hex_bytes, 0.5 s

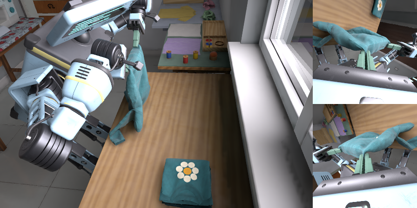R -147 464 795, 10 69 71, -10 72 -69, 4. L -119 461 989, -11 69 -72, -10 -72 -68, 4. Base. Camera 798, -4 63 78, 100 6 0

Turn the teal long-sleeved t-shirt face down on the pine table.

800800800800800800FD7800800800800800800FDC7E27FD800
